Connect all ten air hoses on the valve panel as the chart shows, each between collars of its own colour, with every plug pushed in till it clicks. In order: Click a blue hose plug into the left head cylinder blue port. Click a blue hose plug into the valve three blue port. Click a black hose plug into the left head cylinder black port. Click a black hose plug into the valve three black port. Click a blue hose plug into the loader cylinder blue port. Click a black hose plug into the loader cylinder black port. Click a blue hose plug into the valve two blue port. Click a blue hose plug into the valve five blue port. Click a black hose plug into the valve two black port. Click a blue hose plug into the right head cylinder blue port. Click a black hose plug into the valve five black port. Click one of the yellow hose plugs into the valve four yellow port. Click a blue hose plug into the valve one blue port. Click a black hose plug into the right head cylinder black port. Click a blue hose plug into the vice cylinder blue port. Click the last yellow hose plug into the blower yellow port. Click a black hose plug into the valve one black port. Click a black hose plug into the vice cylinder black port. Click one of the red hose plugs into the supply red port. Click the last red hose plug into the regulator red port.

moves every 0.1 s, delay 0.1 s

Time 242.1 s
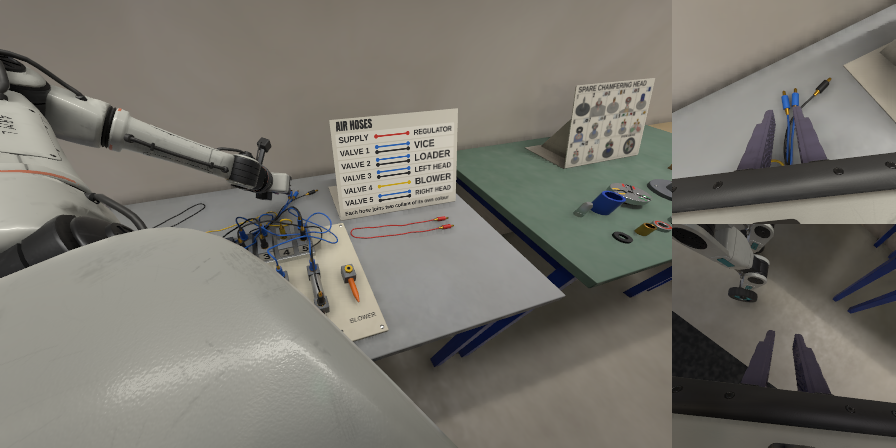C545 R617587187476594524571500571027e581546121 L457618404508571570599500488027e401524326 E545545

L501503511494499501487
L502507521488499502500
L504509525485499501500
L503508526484498501500
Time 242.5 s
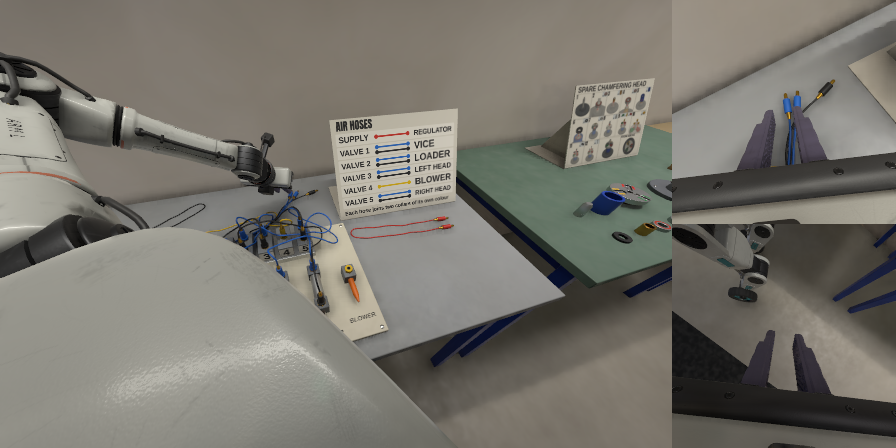C545 R617587187476594524571500571027e581546121 L458620411506579561599501489025e402532329 E545545

L501508526484498502500
L501510524484499501500e529576514
L503510523484499501500
L506508520487500502500
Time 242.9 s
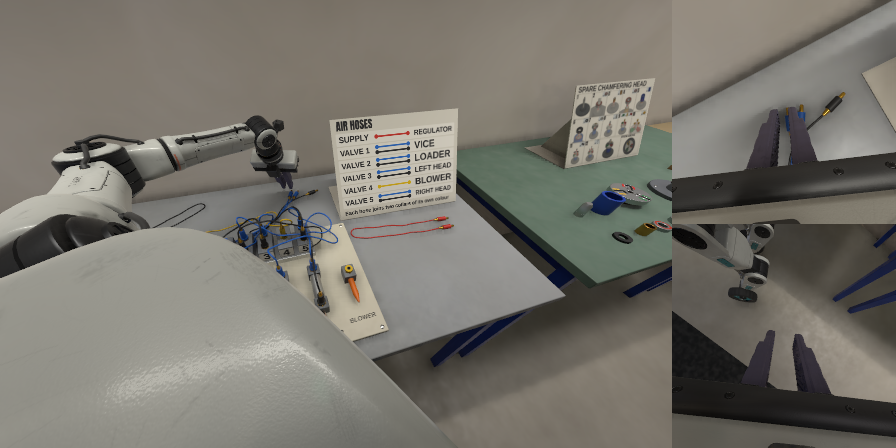C545 R617586187476594524571500570027e581546121 L459624422504592539600499492014e415563336 E545545

L505513514491500502500
L501514509495500502500
L498512503
L498509498
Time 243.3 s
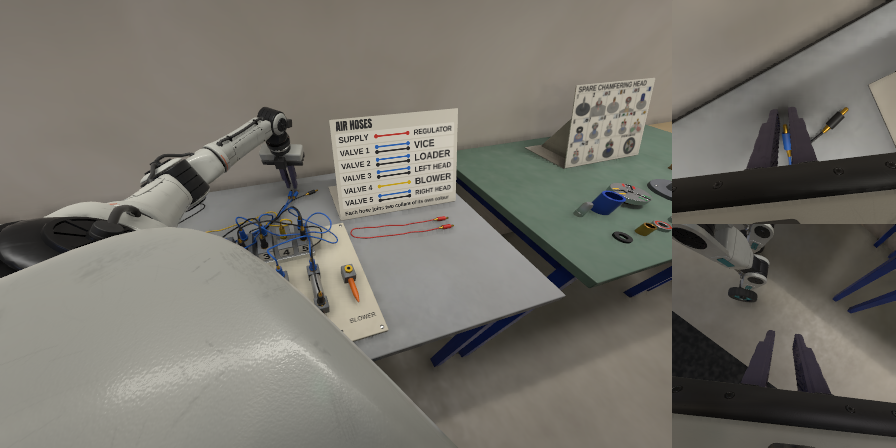C545 R617587187476594524571500570027e581546121 L461630426503597525600499492014e428568341 E545545

L498504496
L499501496500499501486
L499499498500500500500
L500500499
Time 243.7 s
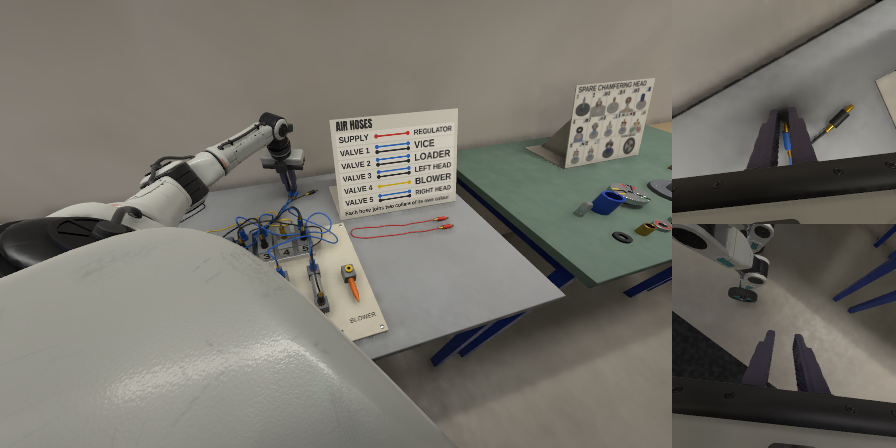C545 R617587187476594524571500571027e581546121 L460631425502597525600500492014e426568340 E545545

hold
hold
hold
L499499500
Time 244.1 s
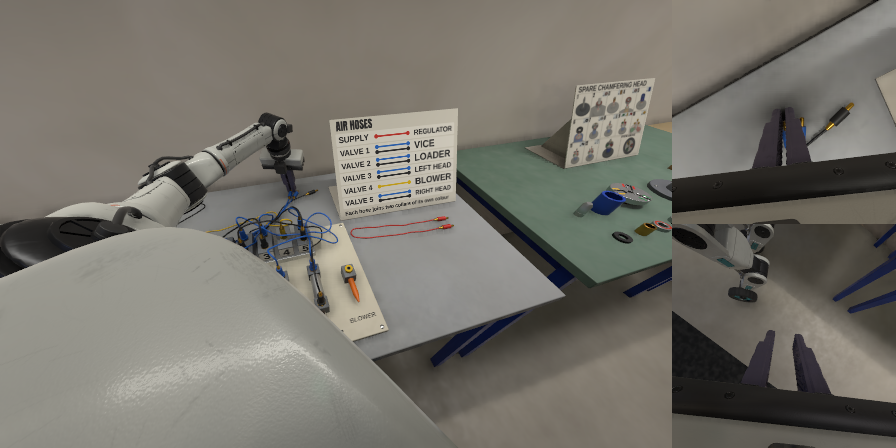C545 R617587187476594524571500571027e581546121 L460631425502597526600500492006e425568340 E545545

L495499500
L489499500
L484500500
L483501500
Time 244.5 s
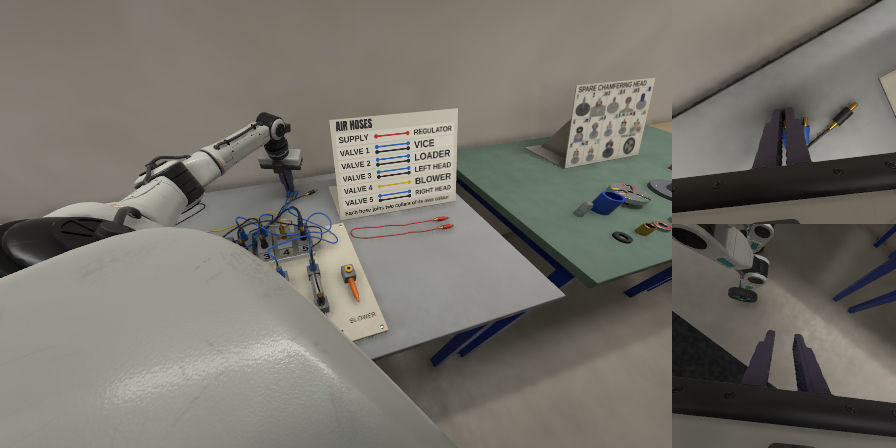C545 R617587187476594524571500571027e581546121 L457631425503597526600500492006e423567339 E545545

L485501500
L489500500
L495500500
hold
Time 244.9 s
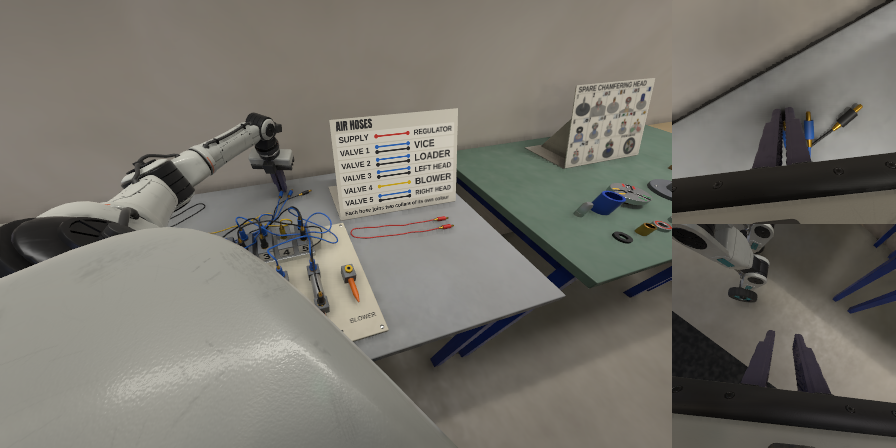C545 R617587187476594524571500571027e581546121 L451631425503597526600499492006e420566338 E545545

hold
L500500500500499501514
L500499500500499501521
L500495500
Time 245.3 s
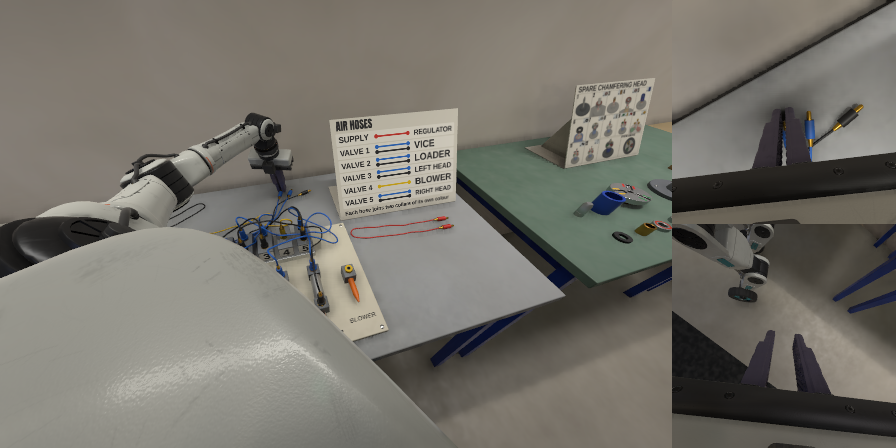C545 R617587187476594524571500570027e581546121 L451631425501597526600500493009e421566338 E545545

L499490499501500500500
L498485493506500499500
L497484487511500499500
L498485484514500499500
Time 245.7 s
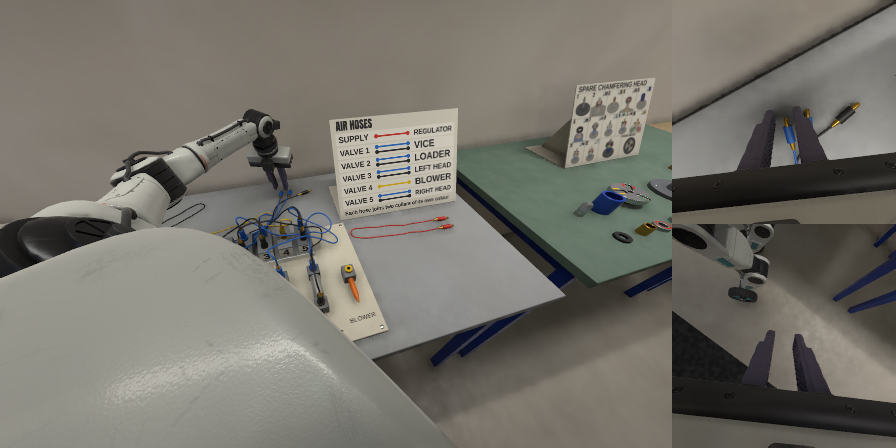C545 R617587187476594524571500571027e581546121 L450626423502595532600501493027e410559334 E545545

L501489481515500499500e470423486
L503491478515501499500e487418489
L498492475516501498500e495436487
L497492474516500498500e494460485
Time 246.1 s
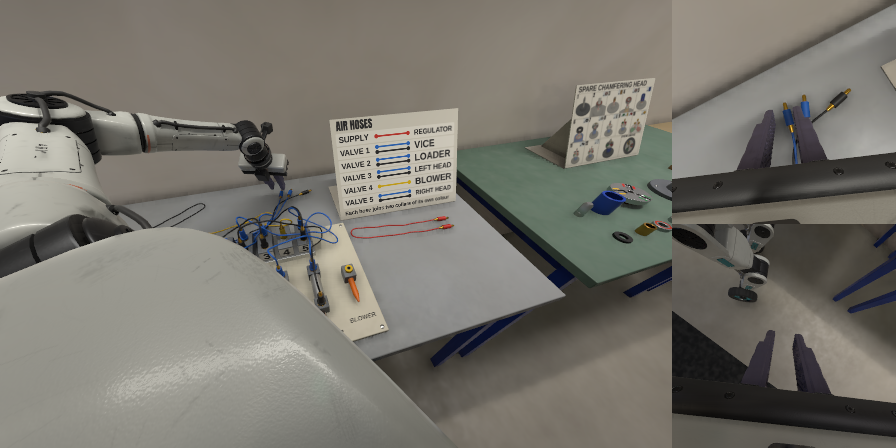C545 R617586187476594524571500570027e581546121 L450621414502584554600502493027e402528328 E545545

L498492478514500498500
L499493483511500498500
L500496490507500498500
hold
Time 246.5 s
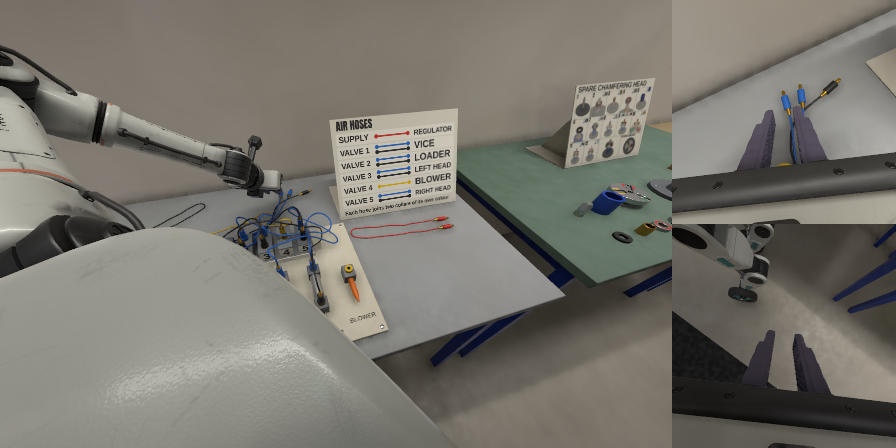C545 R617586187476594524571500571027e581546121 L449618405505571570600501492027e399522323 E545545

hold
hold
hold
L500503505500498500500
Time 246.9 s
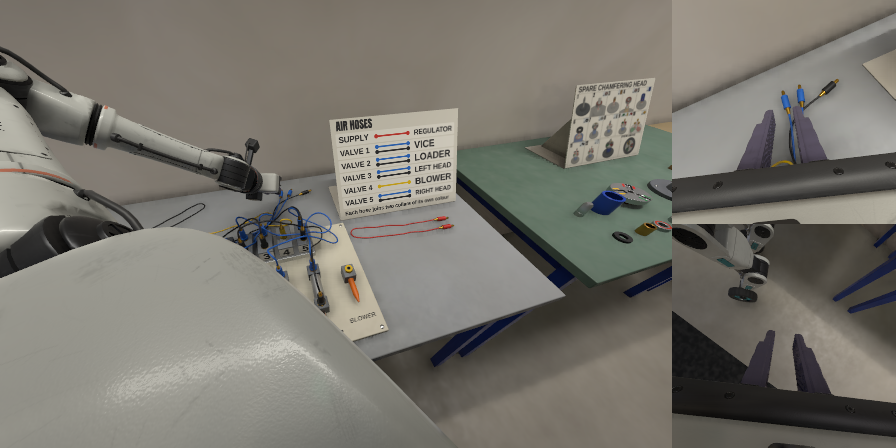C545 R617586187476594524571500571027e581546121 L449618405505571571600500492027e399522323 E545545

L501508512500496500500
L502513518500494500500
L502515522500493500500
L501515520500493500500
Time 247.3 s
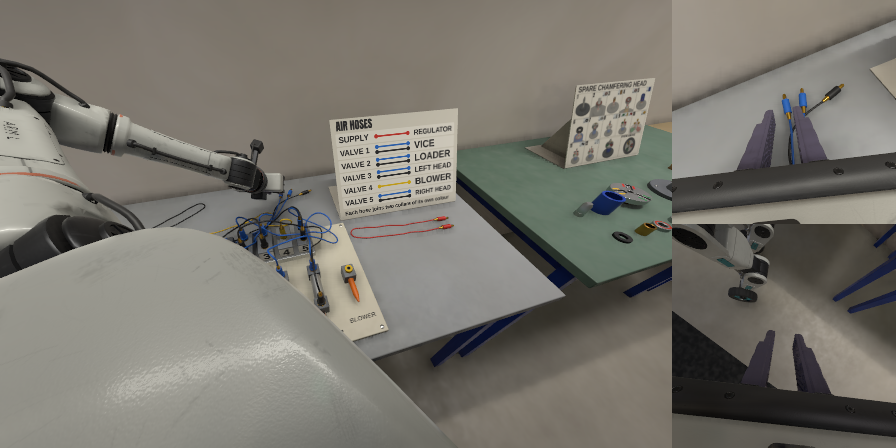C545 R617586187476594524571500571027e581546121 L450622411501571571600500499027e401533328 E545545

L501514516500495500500
L501513510500497500500
L500511505
L500508502
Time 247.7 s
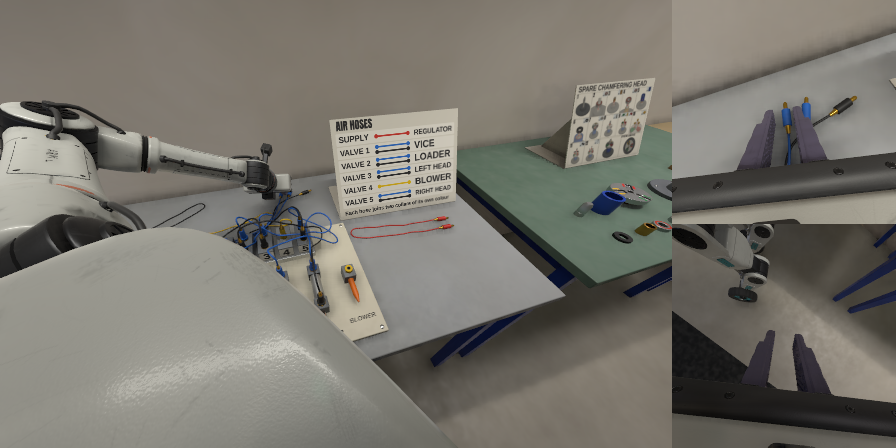C545 R617586187476594524571500570027e581546121 L450629417496571570600500506027e402542330 E545545

L500506501
L500503501
hold
hold
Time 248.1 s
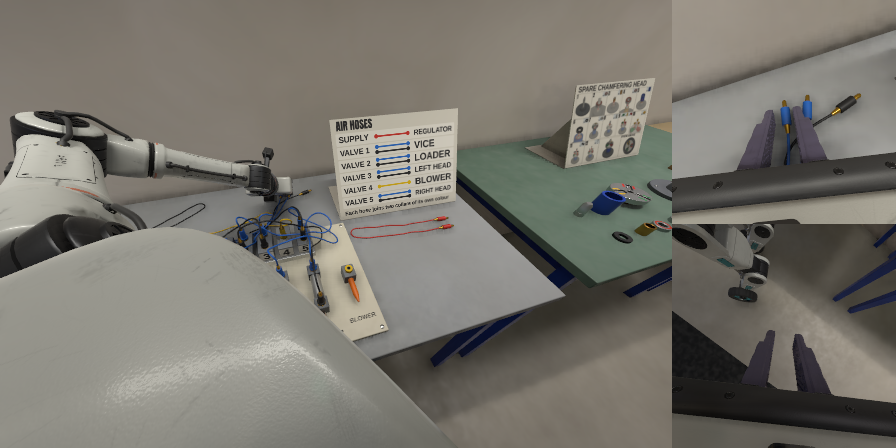C545 R617587187476594524571500571027e581546122 L450631417496571570600500506027e403544330 E545545

L500501500500500500473
hold
hold
hold
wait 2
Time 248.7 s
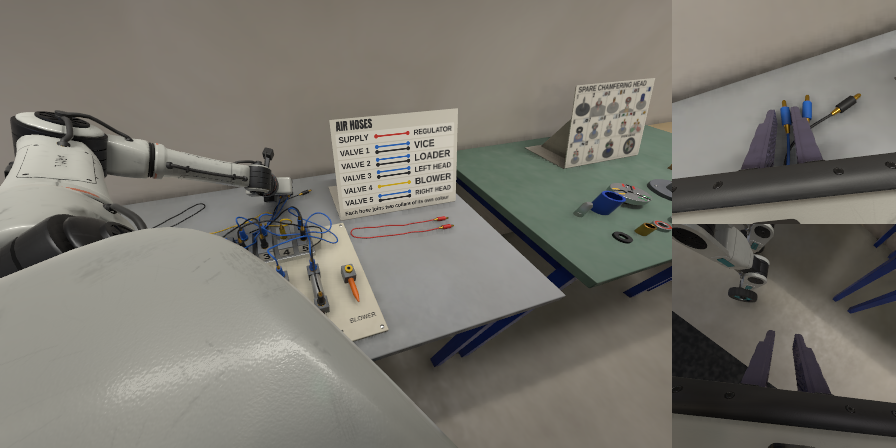C545 R617587187476594524571500571027e581546122 L450631417496571570600500506013e403544330 E545545

hold
hold
L500495500
L500487500
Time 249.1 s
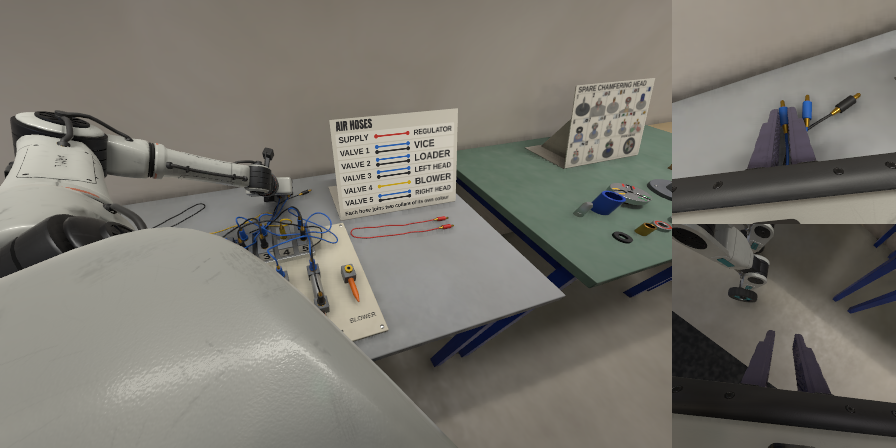C545 R617586187476594524571500571027e581546121 L450629417496571570600500506012e403543330 E545545

L500474499498500499500
L499465497495500497500
L497457494490499495500
L496453489486498492500
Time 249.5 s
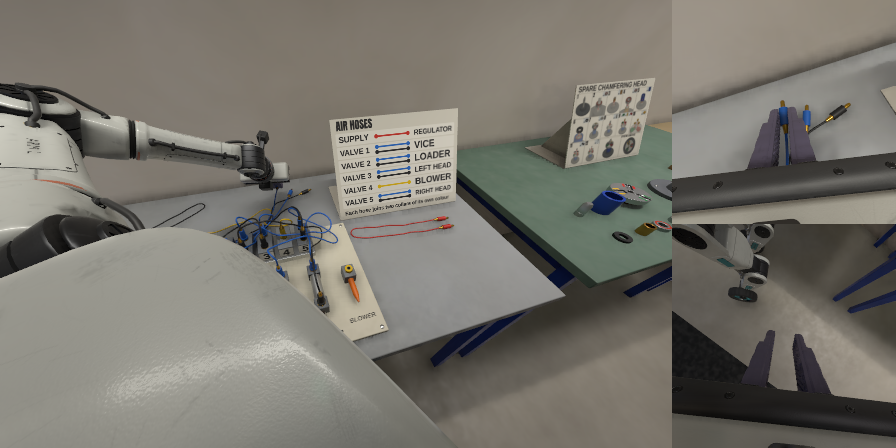C545 R617586187476594524571500570027e581546121 L449615416498576564600496507012e400531327 E545545

L496450484483497490500e491474483
L494449479480497489500e490485483
L492452472478497489500
L490456466477496489500
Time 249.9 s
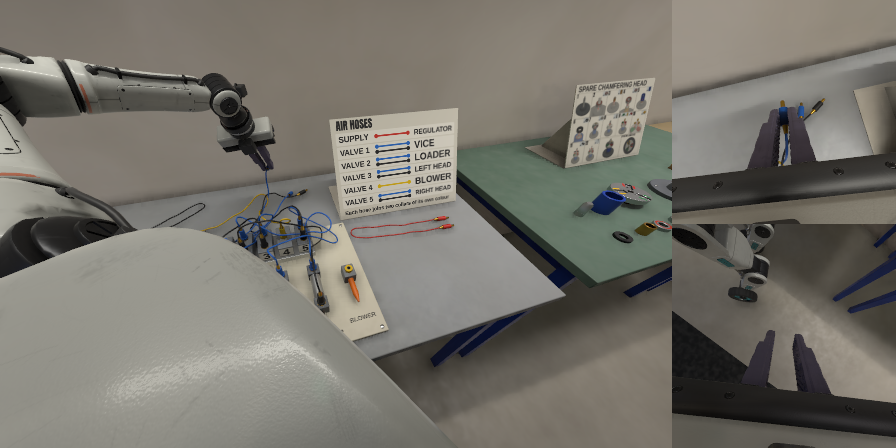C545 R617586187476594524571500570027e581546121 L447593406509591541598484515012e397520319 E545545

L488462458475496490500
L486468452473496490500
L484478446472495491500
L482489442472495492500
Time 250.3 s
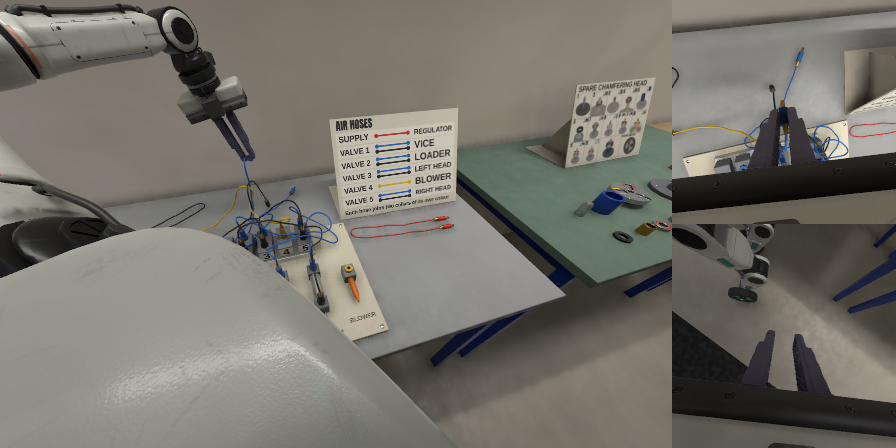C545 R617586187476594524571500571027e581546121 L441579386522597505593477529012e394517314 E545545

L481501442471495494500
L481511443470495495500e498499496
L483523447470496496500e500503502
L484532454471496497500e502509509
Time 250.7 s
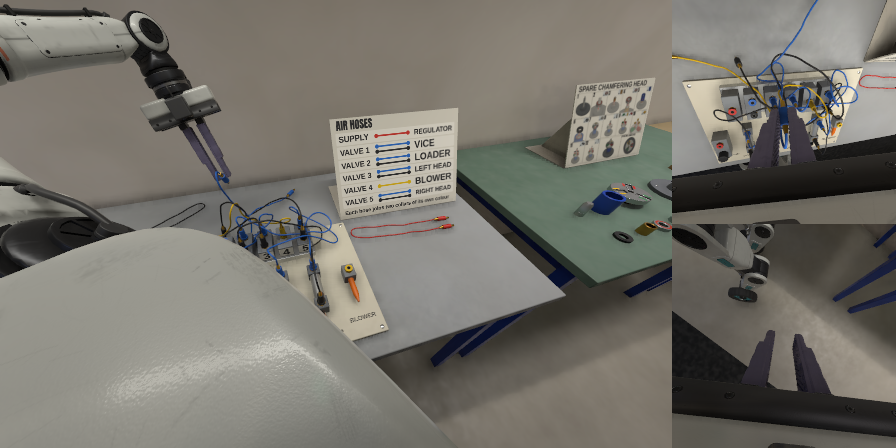C545 R617586187476594524571500571027e581546122 L433583361532589466588485544012e392516312 E545545

L487538464474497498500
L491541474478498499500
L495538484485499500500
L497531492492500500500
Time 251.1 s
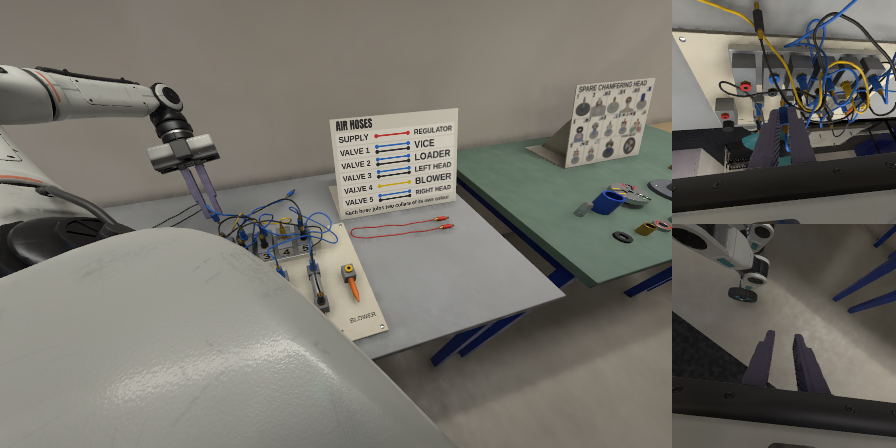C545 R617586187476594524571500571027e581546121 L429602349536571440586499551012e395525319 E545545

L498521497
L500513499500500501500
L500507500
hold
